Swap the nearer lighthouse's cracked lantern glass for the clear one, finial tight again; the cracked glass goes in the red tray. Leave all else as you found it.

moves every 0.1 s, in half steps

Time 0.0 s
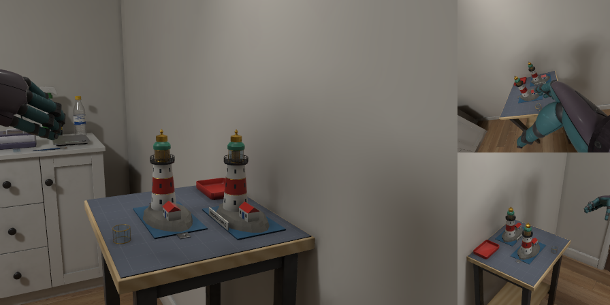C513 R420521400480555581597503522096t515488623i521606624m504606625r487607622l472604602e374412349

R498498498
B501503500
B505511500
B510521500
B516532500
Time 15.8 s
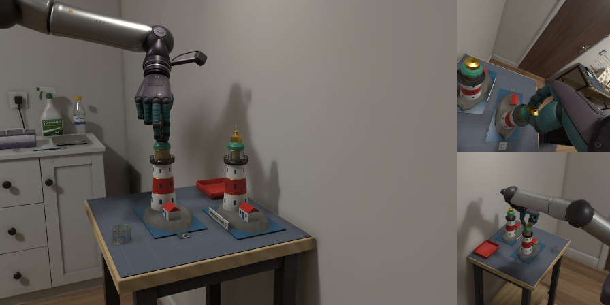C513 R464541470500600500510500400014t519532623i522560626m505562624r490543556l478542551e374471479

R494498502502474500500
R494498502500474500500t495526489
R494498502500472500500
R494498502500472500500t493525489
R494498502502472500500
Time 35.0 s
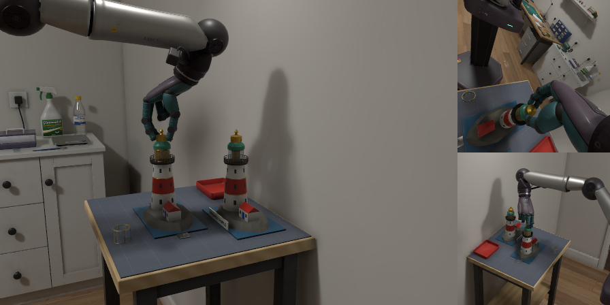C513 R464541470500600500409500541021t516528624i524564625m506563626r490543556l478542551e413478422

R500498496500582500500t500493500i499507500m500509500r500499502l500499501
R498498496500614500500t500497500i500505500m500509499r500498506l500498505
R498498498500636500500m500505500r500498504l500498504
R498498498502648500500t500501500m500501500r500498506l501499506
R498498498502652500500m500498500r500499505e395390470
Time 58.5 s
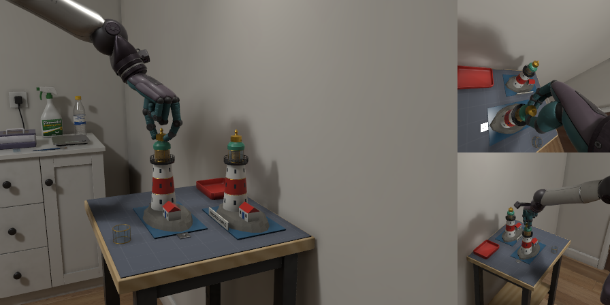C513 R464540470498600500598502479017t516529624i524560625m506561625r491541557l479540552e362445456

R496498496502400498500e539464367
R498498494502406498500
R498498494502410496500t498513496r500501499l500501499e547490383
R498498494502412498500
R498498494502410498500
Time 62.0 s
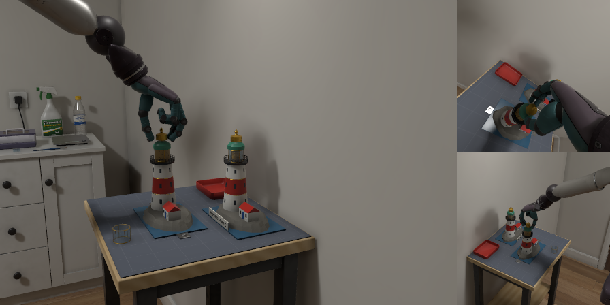C513 R463541469498600500594502534031t515524624i524570625m506570625r490540566l479539559e369440434

R500494498500594498500
R500494498498598498500
R500494500498604498500
R502492500496618496500
R502492500496632496500
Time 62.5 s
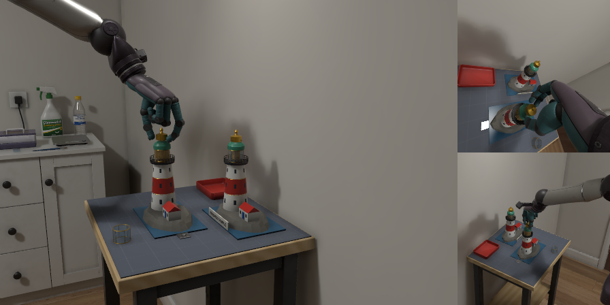C513 R464541469498600501594502467031t515524624i524570625m506570625r490540566l479539559e361446458

R500494500496644498500
R498494500498648498500
R498496500498650500500
R496498498498648500500t500505500i500496500m500495500
R496500500498638502500
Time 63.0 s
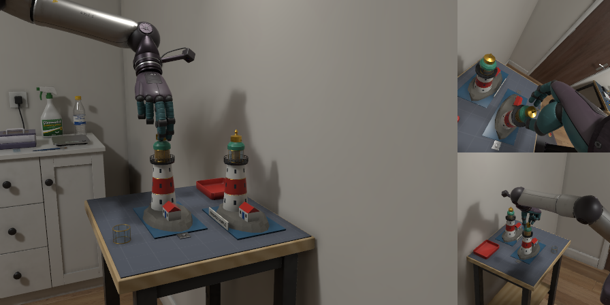C513 R464540469501600501524501403030t515524624i524570625m506569625r490540566l479539559e370466478

R496500500498620502500i500496500m500495500
R496500498498582504500t500499500i500496500m500496500
Rt500499500i500496500
Rt500503499i499500500m500498499
Rt500509498i499499499m500497498r500500498l500500498
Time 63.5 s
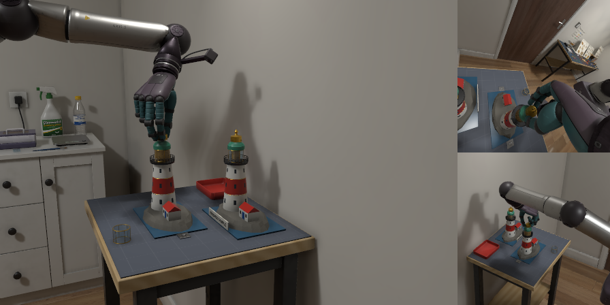C513 R464540470500600500470500405022t515527624i524564625m506564626r490540566l479539559e384478477

Rt501512497i499498499m500495497r500500497
Rt500506499i500499500m500497499l501500497
R498498496500478500500t500506499m500496499r500500497
R498498496502444498500t500507499i500499500r500500497l501501497
R498496498502408498500t500508498
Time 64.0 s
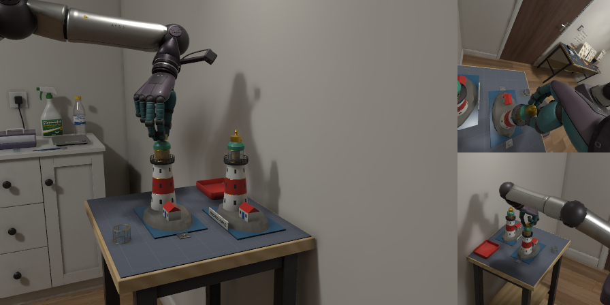C513 R464540470500600500479500402019t516529624i523563625m507563625r490540562l479539556e381476478

R498496498500378498500t500509498i500498500m499495499r500500497l500500498
R498498496498362500500t499510497i500497499m499494498l500500498
R498498496498354498500t499511497r500501497l500500498
R498498496498352498500t499513497i500497499l500501498
R496498496500350498500
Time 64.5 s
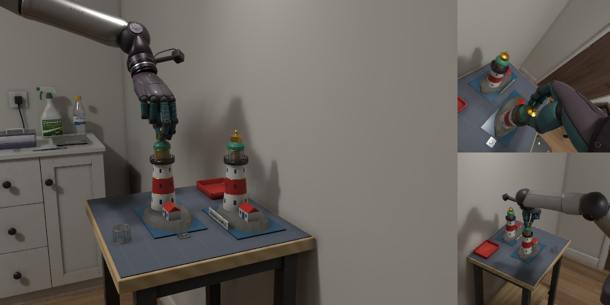C513 R464540470499600501563501423018t517529624i524562624m506562625r491541558l479540553e363457473

R496498496500358498500t498513496r499501498l500501499
R496498496500372498500l500501499
R498498496500386498500
R498498496500396496500
R500496496502404496500t497511497i499497499m500494498r500502499e543470367
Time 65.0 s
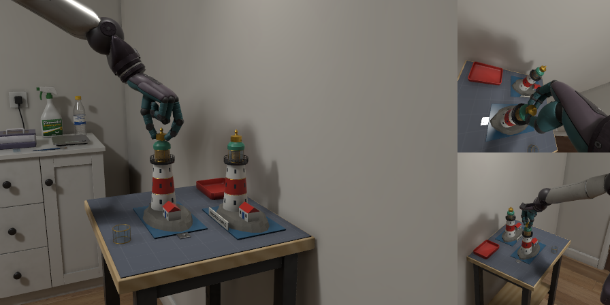C513 R464540470498600500600502499017t517530624i524563625m506563625r490542556l478541551e364442447

R500496494502408498500e545482375
R500496494502410498500e550494385
R500496494502410498500
R500496494502410498500t496511497i499496499
R502496496502404500500
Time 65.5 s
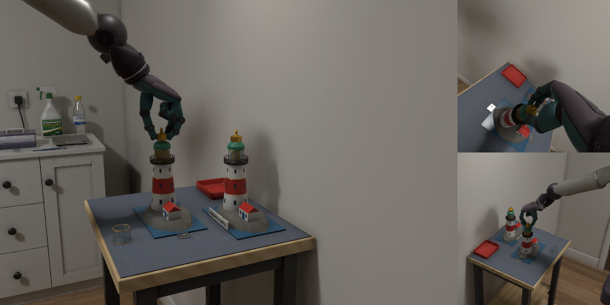C513 R463540470500600499582501558017t517531624i524563625m506563625r490543556l478541551e373441425

R502496496504388500500
R502496496504370500500
R502494496506358500500e607580430
R502494496504352502500
R502496496504352502500
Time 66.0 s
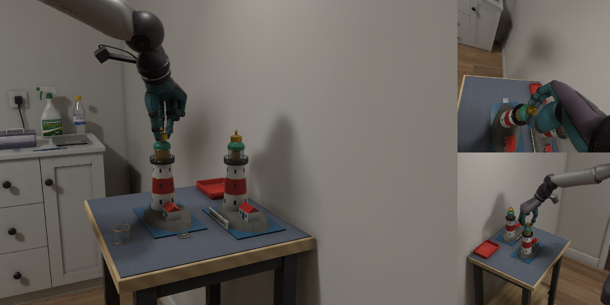C513 R463540470500600499509501600018t516530624i523562625m506563625r490543556l478541551e391452409

R502496496502350502500
R502496496502350502500
R502496496502356502500
R502498498500376502500
R500496498500404502500
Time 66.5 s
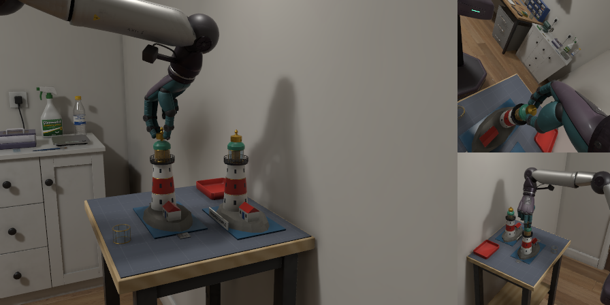C513 R464540469501600500421501562018t515531624i523563625m506563626r490543556l478541551e410473417

R500490498500440502500
R498480498500468502500
R498472498
R498468498
hold
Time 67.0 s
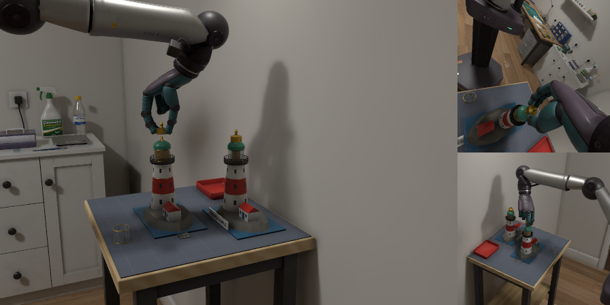C513 R464536470500600501408500539018t513531624i523563625m506564626r490543556l478541551e412478423

R498486498
R498494498t501510497m500492496
hold
hold
hold
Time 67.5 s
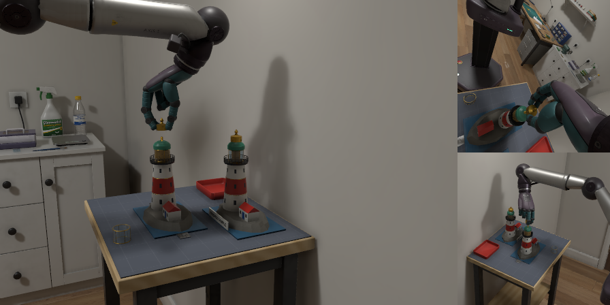C513 R464535470500600500408500539018t513530624i523562625m506564625r490543556l478541551e412478423

R498498498500510500500
R498498498500520500500
R498496500500534500500t502511497m500492498
R496496500500546500500
R496496502500560500500
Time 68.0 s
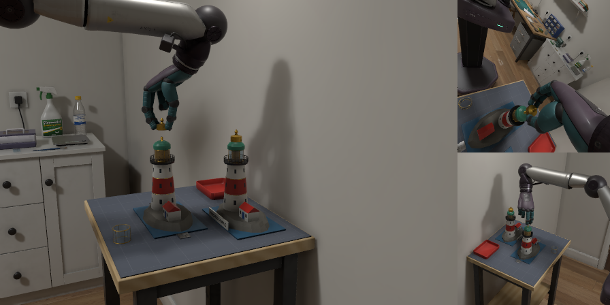C513 R464535470500600500415500552018t514530624i523562625m506564626r490543556l478541551e411475420

R496496502500576500500
R496496504500592500500
R494494506500606500500
R494494506502618500500
R494494506502628498500
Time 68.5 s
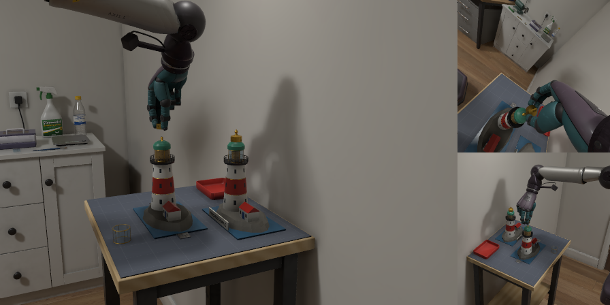C513 R463534471499600499461500592018t514530624i523562625m506563626r490543556l478541551e401461410

R494494506502634498500
R494496506500638498500
R494496508500638498500t502511497
R494496510500634498500
R494494510502620498500
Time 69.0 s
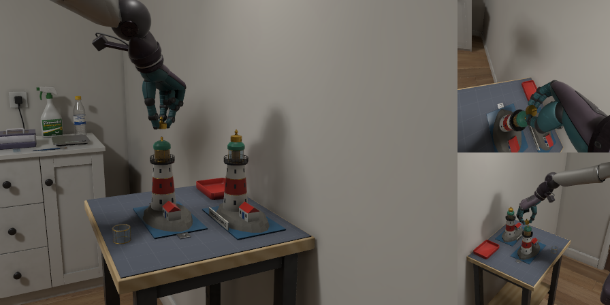C513 R462534473499600499550502586018t515530624i523562625m506563626r490543556l478541551e380444415

R494492512502606498500
R494492514502596496500
R492494520500588496500
R491494524500584498500
R491494528500584498500
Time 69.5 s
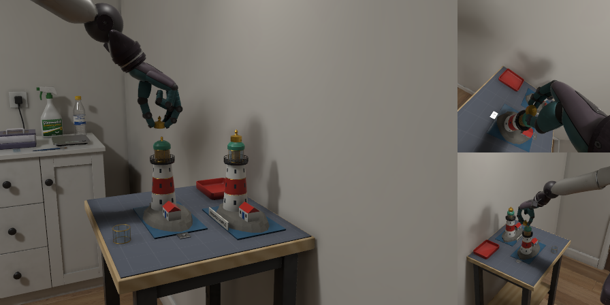C513 R461534476499600500593501536018t515530624i523562625m506563626r490543556l478541551e366439434

R491494530498590498500
R491494534498594498500e447538641
R489498534498592496500e455548635
R489500534498584496500
R489508532496572496500
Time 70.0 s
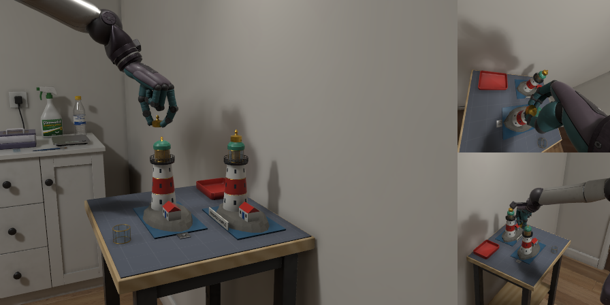C513 R459534483499600501597501476018t515530624i523562625m506563626r490543556l478541551e356445458

R489522532496558498500
R489550536498536500500
R487580542
R485608546500498500500
R483624550500488500500
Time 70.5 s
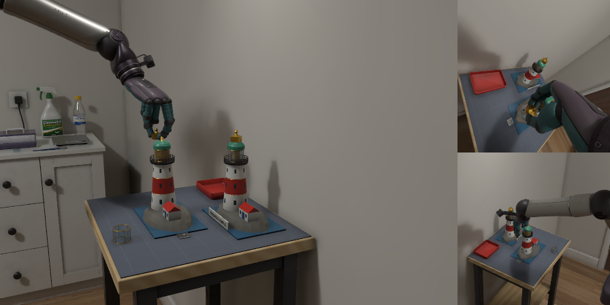C513 R458543490500600500588500452018t515530624i523562625m506563626r490543556l478541551e356455473

R483632550500480500500
R483634550500478500500
R483632548500480500500
R485624542500482500500
R489608528
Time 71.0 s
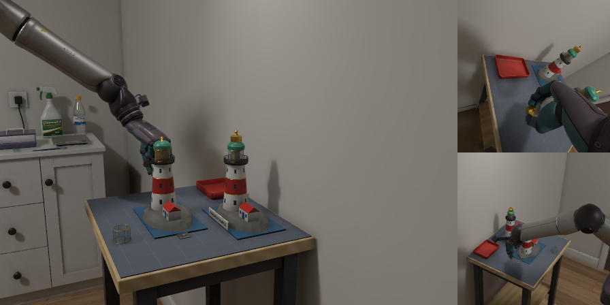C513 R454572501500600499593500464018t515530624i523562625m506563626r490543556l478541551e360468484

R492588516502492498500
R496560504
R498538500t501508498i499497499m500495497
R500520498t500502500i500499500m500498500
R500508498t500499500i500501500m500501500
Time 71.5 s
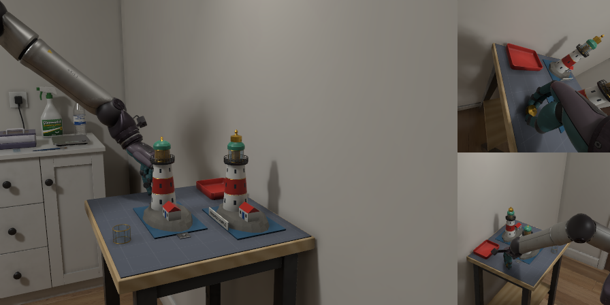C513 R454584503500600500595500468018t515530624i523562625m506563625r490543556l478541551e361476489

Rt500497500i500504500m500504500
Rt500495500i500506500m500507500r500500501
Rt500487500i500512500m500514500r500499502l501498503
Rt501485501i500509501m500514500r500498506l500498505
Rt501484501m501513500r500499504l500499504
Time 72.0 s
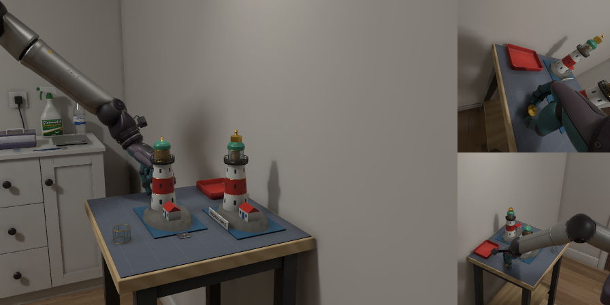C513 R454584503501600500595500468036t515523624i523573625m506574625r490542558l479540553e362476489

Rt501488500m501508500r500498506l500500502
Rt500491500r500499505l500500502
Rt500494500i501502500m500499500
Rt500504500m500497500r500500503l501499504
Rt500506500m500496500
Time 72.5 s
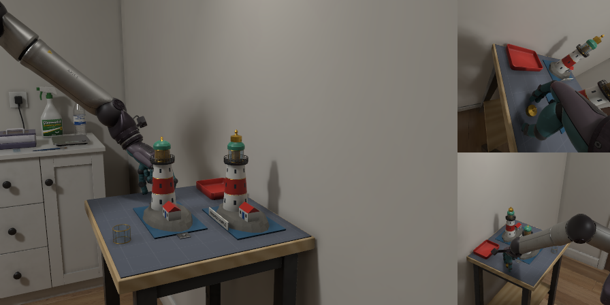C513 R454584503501600500595499468051t515511624i524574625m507581625r490540565l478539558e361476489

Rt500507500i500501500m500496500
Rt500504500i500499500m499500500
Rt500508500i500496500m500498500r500500498l500501499
Rt500513498i500494499m500496499r500500497l501500497
R498490496t501515498i499494499m500495499
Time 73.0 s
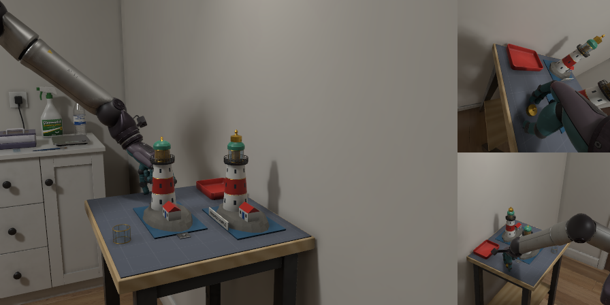C513 R454585503500600501595500468039t515519624i524571625m506575624r490540564l479539558e362476489

R498466494t501514498m500495499r500500497l501500497
R496434488504504498500m500496500r500500497l500500497
R489406476512508494500t499491502i501506501m500502501r500500502l500500503
R485394464518512490500r500501503l500500503
R485420466516510492500l500501503
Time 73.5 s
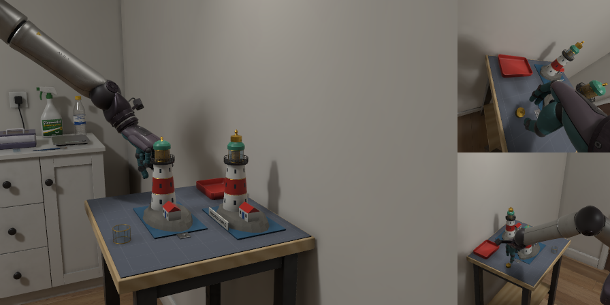C513 R453570500504600506593499464039t515520624i524575625m506575625r490540565l479539559e357467484

R492452478r500500502l500500501
R496482490504502498500l500500501
hold
hold
hold
R494484490506504496500
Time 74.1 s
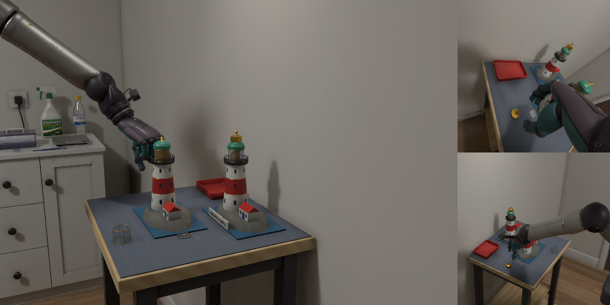C513 R452567498506599509592498462042t515518624i524575625m506575625r490540566l479539560e354463481

R488468480512508494500
R479446468522512488500
R473430459528516485500
R471420453532520481500
R471414447534522481500
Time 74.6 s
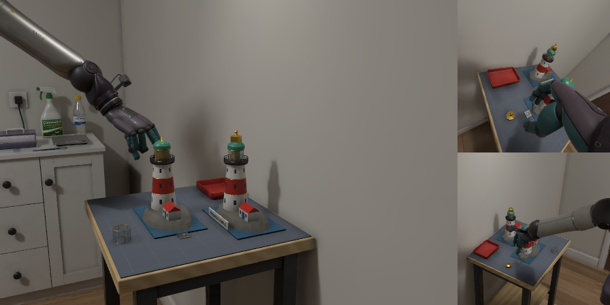C513 R449557493514597522589497454042t515518624i524575625m506575625r490540566l479539560e346456476

R481412438536522481500
R494412428536522481500
R516416414534520481500
R536424407530518483500
R552436405524516485500
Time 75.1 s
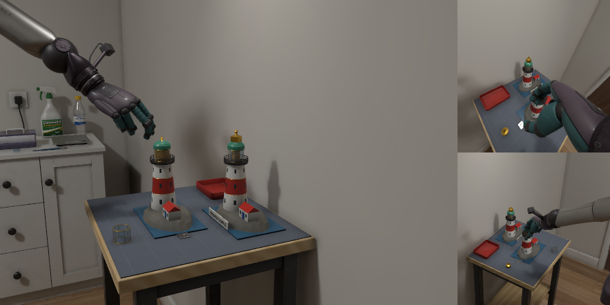C513 R450539480531586540581498442042t515518624i524575625m506575625r490540566l479539560e338446465

R560448409518512490500
R554462423514510492500
R543470441510506494500
R525482463506504496500
hold
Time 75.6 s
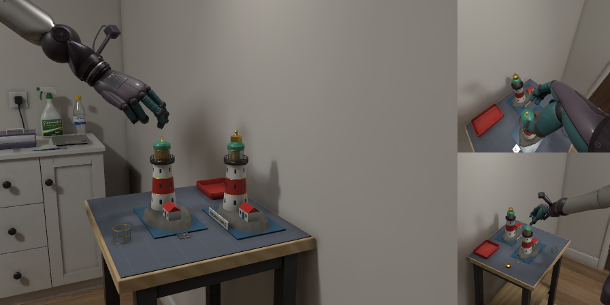C513 R460531466538580546577500436042t515518624i524575625m506575625r490540566l479539560e345441455

hold
hold
R500498496
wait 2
Rt500499500i500502500
Rt500493501i498509502m499491497
Rt500485501i496518501m499476480
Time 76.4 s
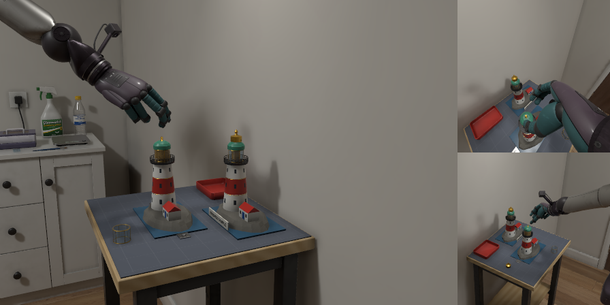C513 R461531466539580546577500436044t515517625i524578626m506574624r490540566l479539560e346441455

Rt500477500i493524499m500469459
Rt501480499i495520497m500479460
Rt501486498i495512497m501492474
Rt500491498i497505498m501498490
Rm500499494
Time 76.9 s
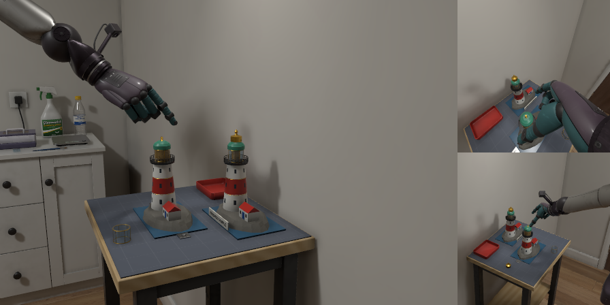C513 R461531466539580546577500436068t515491624i516604624m506543579r490540566l479539560e346441455

Rm500500495
Ri500501500
hold
hold
hold
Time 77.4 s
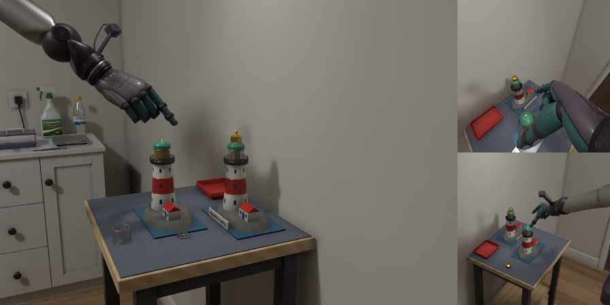C513 R461531466539580546577500436072t515487623i515606624m506543574r490540566l479539560e346441455

R500508500t500513502i500492502
R502520504t500517501i500488502
R506530506t500515499i500486501
R508534506t500510493i500488494
R506534506t501511486i500489489
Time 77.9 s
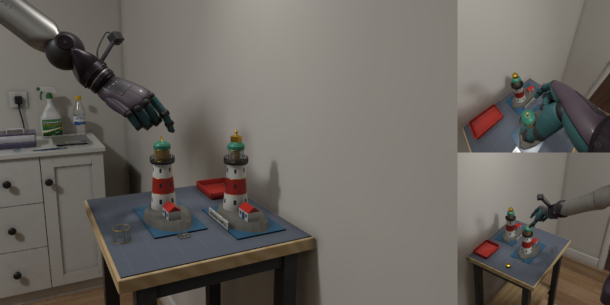C513 R462536467538580546577500436043t515507621i515587623m506543574r490540566l479539560e348443458

R506534506t501510485i501488483
R504534506t500504491i501491487
R506534506t500504494i501497493
R506536506t499501499i499501501
R506534506t500505498i500498500m500500498r500500498l500500499
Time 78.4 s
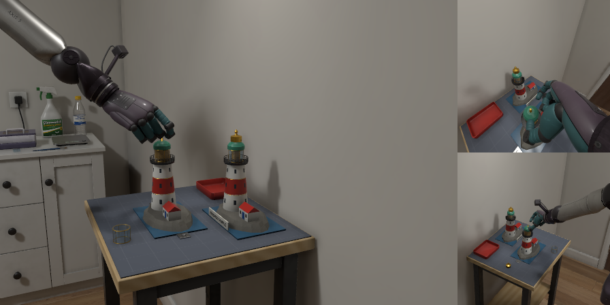C513 R463543469538580546577500436030t516516608i516579609m506543574r490540566l479539560e352446462

R506532504t500500501i500498499m500501500r499500500l501500500
R504528504t500502500i501495498m500500499r500500499l500500499
R504524504t500500499i500500499m500500501r500500501l500500501
R502520502i500501500
R502514502
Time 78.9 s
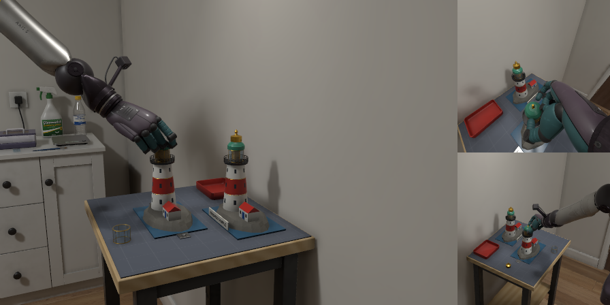C513 R464548470539580546577500436027t516518607i516576607m506543574r490540566l479539560e356450466

hold
hold
Rt501505500i501495500
hold
hold
R498500498t500498500i500495500
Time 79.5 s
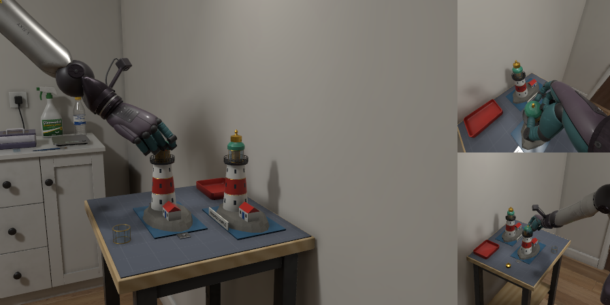C513 R464549470538580546577500436022t517521607i517572607m506543573r490540566l479539560e357450467

hold
Rt500499500i500499500
Rt500503499i500498499m500500499r500500499l500500499
Rt500505499i501496498m500500497r500500497l501500497
Rt500506499i501495498
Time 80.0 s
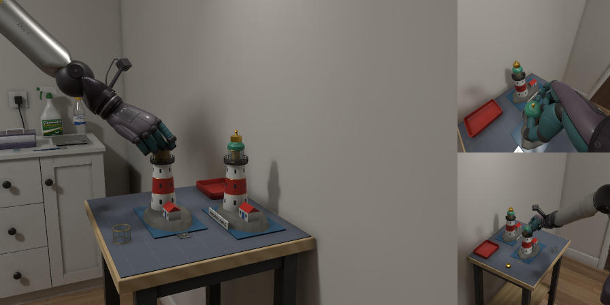C513 R464549470538580546577500436021t517521606i517570607m506544572r490540565l479539559e357450467

Rt500505499i501493498m500500497r500500497
Rt500506498m500500497r500500497l501500497
Rm500500497r500500497
Rm500500497r500500497
Rt501504499i501494499m500500497r500500497l500500498
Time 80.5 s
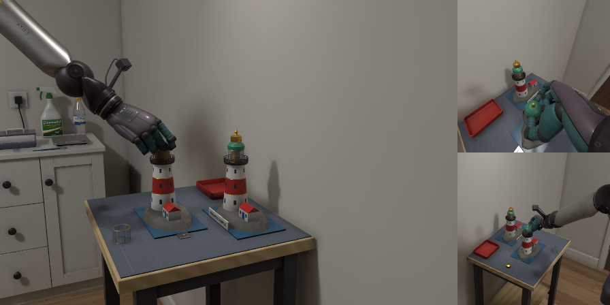C513 R464549470538580546577500436020t516522607i517570608m506544567r491540560l479539554e356450467

Rt500502499i500496499m500500497l500500498
R500492498m500501498r499501498l500501499
R500480498t500503499i501495499
R500462498r499502499l500501500
R500442498l500501499
R492440496t501504499i501494498
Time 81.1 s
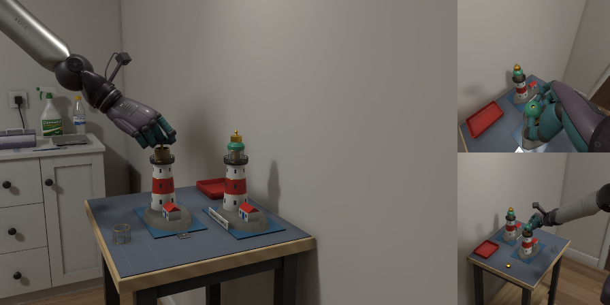C513 R464545470539580546577500436021t516522607i517570608m506544565r490541558l479541553e354448464

R478454490500502500500t501503499i501495498m500500499r500501499l500501499
R458476485500504500500t500502499r500501499
R436496479500506500500i500496499m500500501r500501500
R430522478500508500500r500500501l501499501
R434552479500510500500m500500502
